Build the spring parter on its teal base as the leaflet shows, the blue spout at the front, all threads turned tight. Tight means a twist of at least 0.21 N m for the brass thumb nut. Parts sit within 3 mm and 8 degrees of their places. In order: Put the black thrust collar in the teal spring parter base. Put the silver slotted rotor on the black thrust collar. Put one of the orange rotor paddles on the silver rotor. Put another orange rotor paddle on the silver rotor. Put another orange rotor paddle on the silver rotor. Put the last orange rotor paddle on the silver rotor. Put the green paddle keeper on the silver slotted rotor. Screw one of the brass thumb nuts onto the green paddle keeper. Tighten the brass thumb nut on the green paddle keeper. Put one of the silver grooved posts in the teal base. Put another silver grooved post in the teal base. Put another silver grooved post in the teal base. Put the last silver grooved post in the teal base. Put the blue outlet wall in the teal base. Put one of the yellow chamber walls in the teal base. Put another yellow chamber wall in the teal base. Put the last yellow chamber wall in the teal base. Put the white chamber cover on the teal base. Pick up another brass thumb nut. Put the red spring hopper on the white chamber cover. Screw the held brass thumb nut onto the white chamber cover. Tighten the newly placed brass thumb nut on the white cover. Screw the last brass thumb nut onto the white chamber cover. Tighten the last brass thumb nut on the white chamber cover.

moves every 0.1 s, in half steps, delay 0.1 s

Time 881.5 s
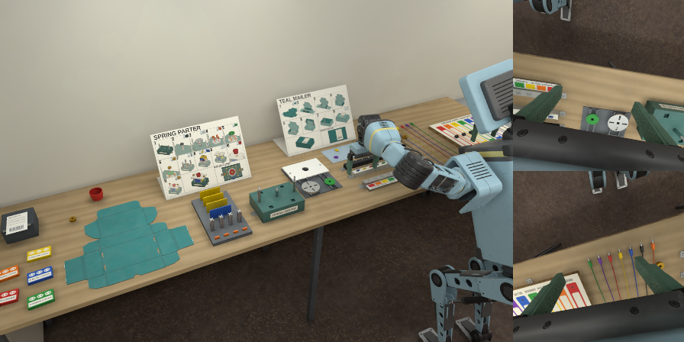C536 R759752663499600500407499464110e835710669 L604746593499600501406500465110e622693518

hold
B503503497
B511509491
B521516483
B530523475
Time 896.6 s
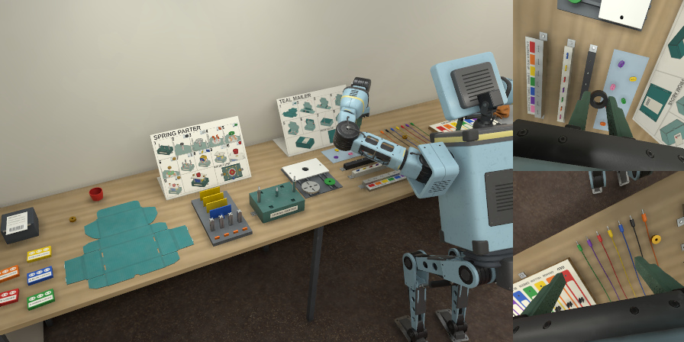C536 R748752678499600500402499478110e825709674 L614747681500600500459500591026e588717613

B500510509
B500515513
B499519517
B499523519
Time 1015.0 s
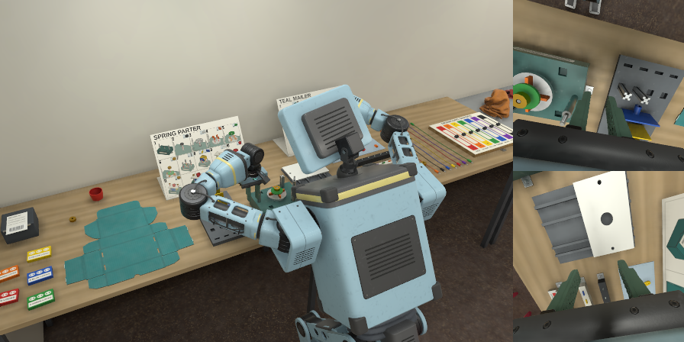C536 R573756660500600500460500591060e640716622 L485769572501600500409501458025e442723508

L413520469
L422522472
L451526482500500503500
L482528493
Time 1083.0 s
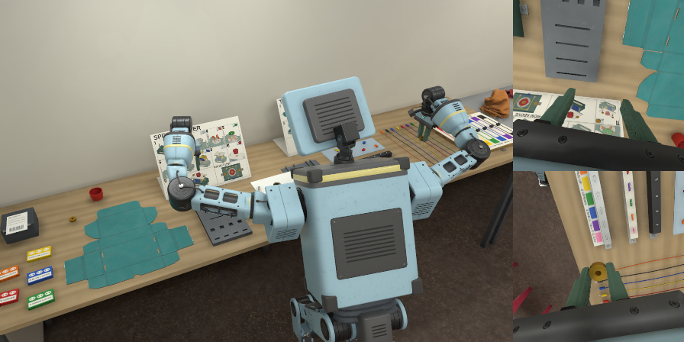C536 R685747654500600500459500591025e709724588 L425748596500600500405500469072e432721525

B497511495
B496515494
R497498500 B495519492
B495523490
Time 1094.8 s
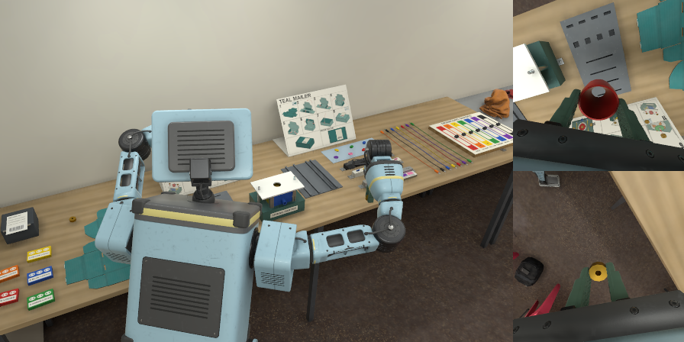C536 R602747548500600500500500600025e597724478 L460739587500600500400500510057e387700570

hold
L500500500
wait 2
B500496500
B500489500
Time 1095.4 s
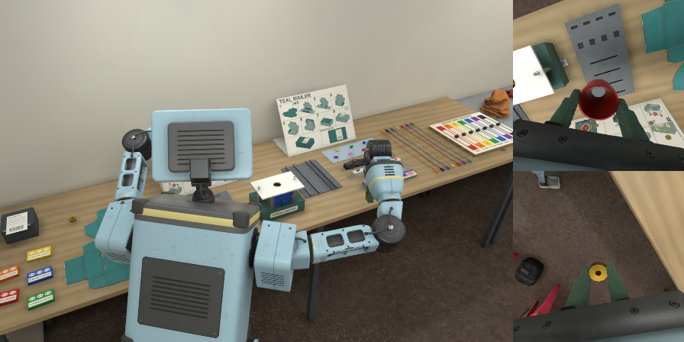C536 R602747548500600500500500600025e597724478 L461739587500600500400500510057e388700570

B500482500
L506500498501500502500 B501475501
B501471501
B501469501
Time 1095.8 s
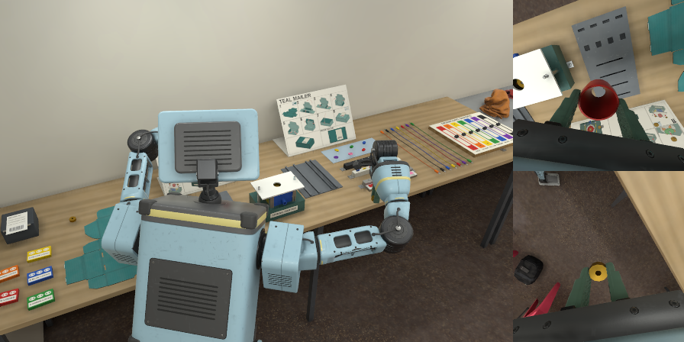C536 R610747547500600500499500600025e607724476 L470739585500600500400500509057e398700568

B501469500
B501471500
B501475501
B500481501
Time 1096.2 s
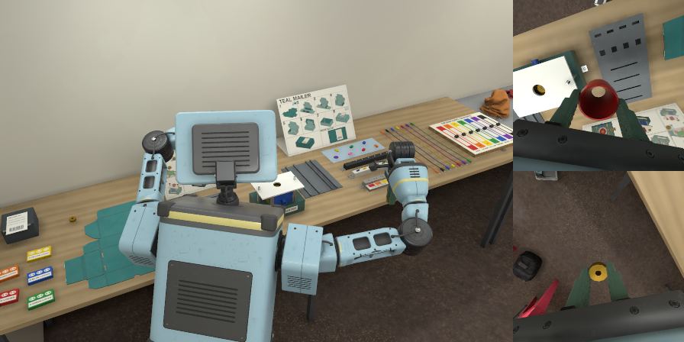C536 R624747545500600500499500600025e620724474 L483739583500600500400500509057e411700566

B500488500
hold
hold
L500502503 B500500500
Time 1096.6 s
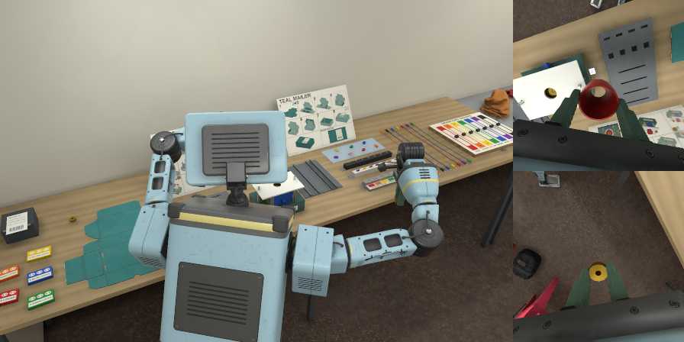C536 R628747544500600500499500600025e623724474 L488739582500600500400500509057e414700565

L516508508
L539516515
L559524527
L571532536
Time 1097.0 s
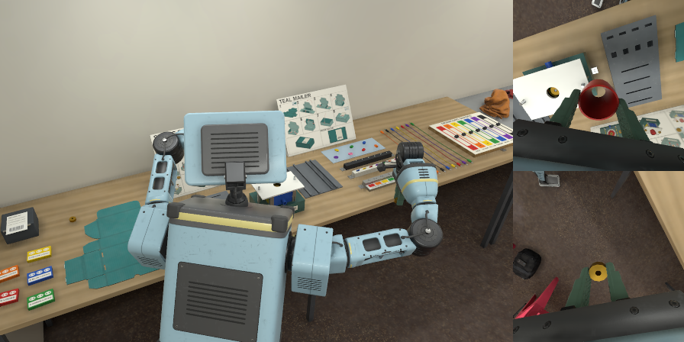C536 R628747544500600500499500600025e623724474 L495743586500600500400500509057e422702566

L577534537
L579536537
L573536535
L560534529
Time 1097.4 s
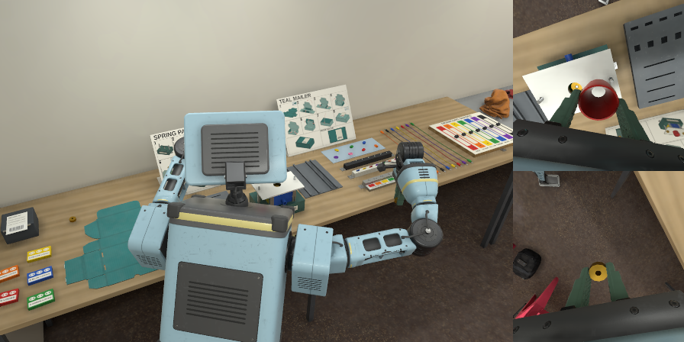C536 R628747544500600500499500600025e623724474 L510750593500600499400500509057e442708564

L540530519
L519526508e521512494
L505514504e504504499
Le499496498
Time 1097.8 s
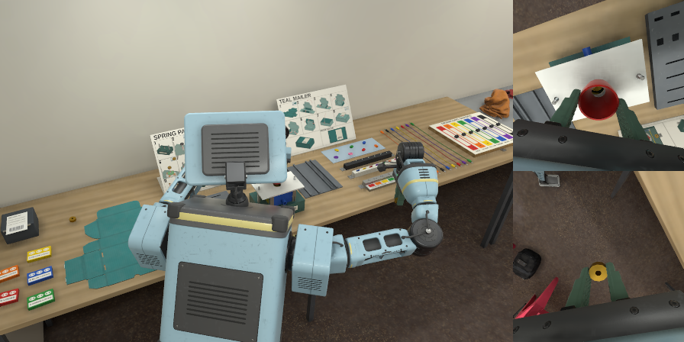C536 R628747544500600500499500600025e623724474 L517756597500600500400500509057e449711563

hold
L500500500
hold
L502502499499500498500
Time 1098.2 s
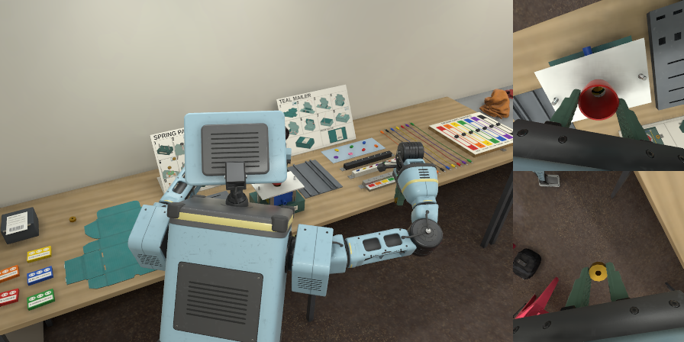C536 R628747544500600500499500600025e623724474 L517756597500600500400500509057e449710562

L505504496496500498500
L504506499
L503506500
L500506500
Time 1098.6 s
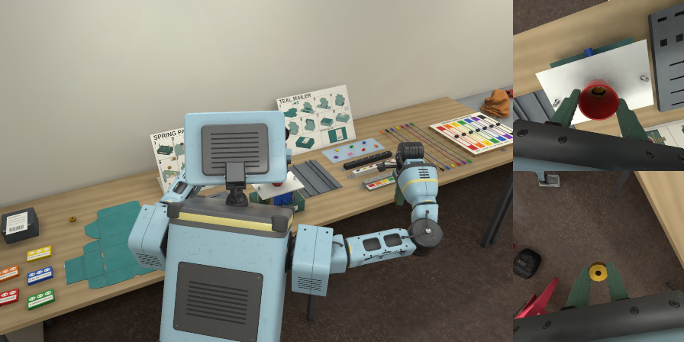C536 R628747544500600500499500600025e623724474 L518757597501600498400501509057e450711562

L499508498
L500510500
L500510500
L500506500
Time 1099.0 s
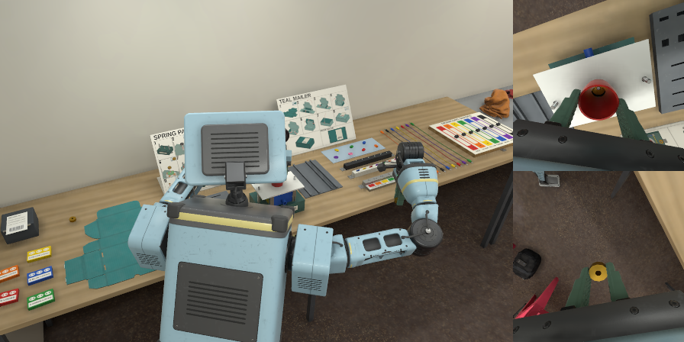C536 R628747544500600500499500600025e623724474 L518759597501600498400501509057e449712563

L498504501
hold
hold
L500500500500500500511
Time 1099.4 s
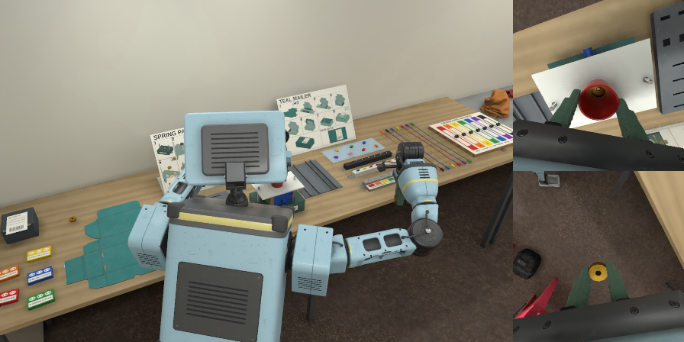C536 R628747544500600500499500600025e623724474 L518760597501600498400501509057e449713563

hold
hold
hold
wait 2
R480494513 L500476500500498500500
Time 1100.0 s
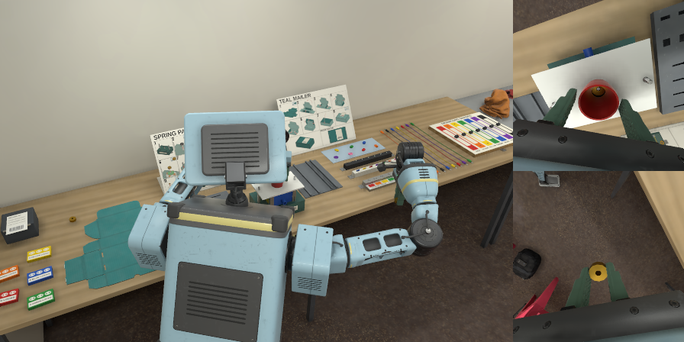C536 R628747544500600500499500600025e623724474 L518760597501600498400501509068e449713563

R458490527 L493450501500494500500
R435490543 L463444501500482500500
R419494552 L428452502500470500500
R411496559e486478554 L407468504500464500500e400470522
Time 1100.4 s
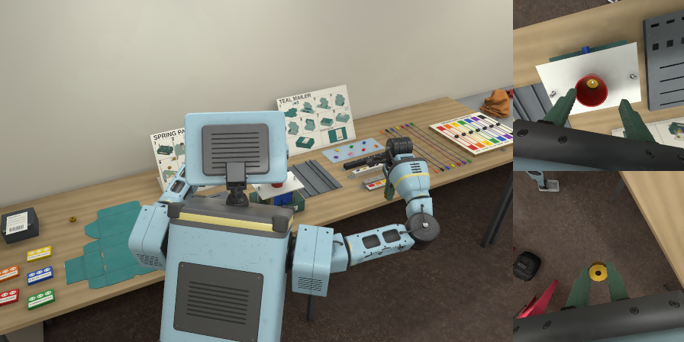C536 R614745553500600500499500600025e621723483 L510749597501600499400501496068e441707564

R411498559e482474555 L397484501500464500473
R413500557e477468556 L396492500500464500500
R414502556e474472558 L397496501498464501500
R416500555e471480560 L396500502498462501500
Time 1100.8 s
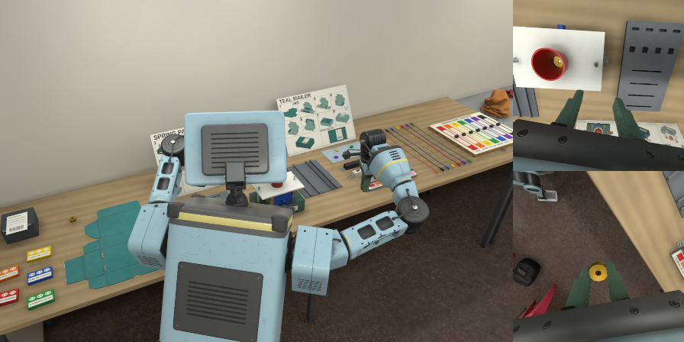C536 R592745567500600500499500600025e616716495 L484746597501600499406501465041e416703567

R425504550 L397502501500464500500
R443508537 L397500501500464500500
R463508524 L396498502498464501500
R483504511 L396500500498464501500e410502476
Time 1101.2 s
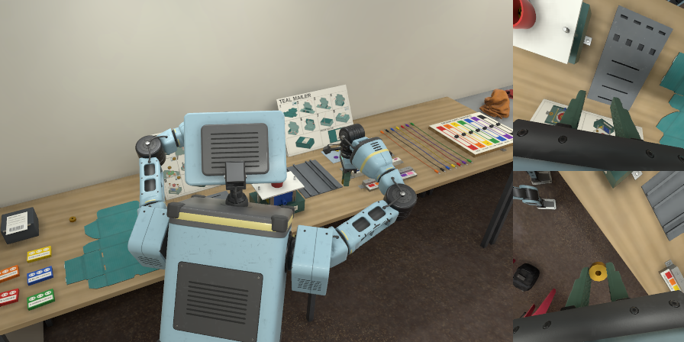C536 R581747574500600500499500600025e611715505 L461746597502600499420501440041e395704564

L396500500498464501500e414502471
L397500501500464500500e419504467
L399500500500464500500
L397500501498464501500
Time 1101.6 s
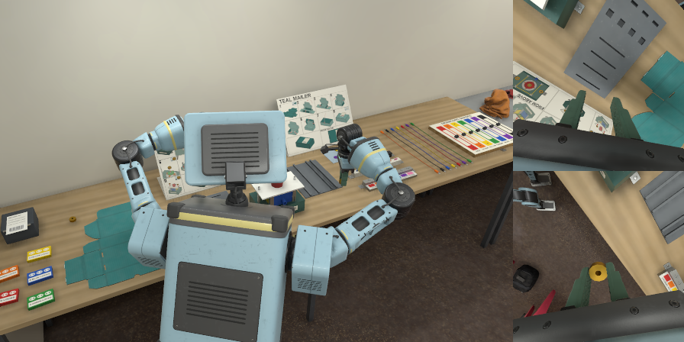C536 R581747574499600500499500600025e610715506 L441746597502600500437501422041e376705556

L396500502500464503500
L396500502500462503500
L399500500498464501500
L397500501500464500500e444516454
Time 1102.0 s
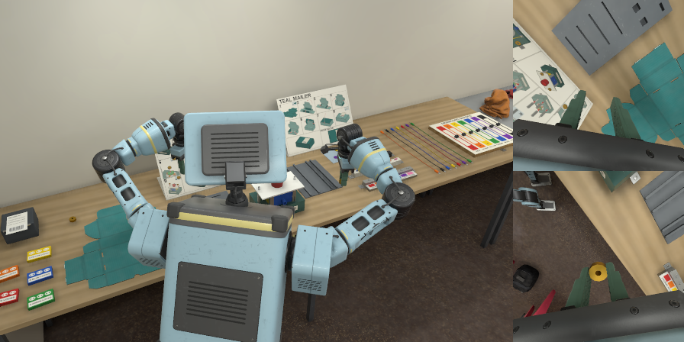C536 R581747574499600500499500600025e610715506 L418747597501600499461500408041e362710547

L396498502501464502500e449514454
L397498501500464503500e456516456
L397500501498464501500e460518458
L397502501500464500500
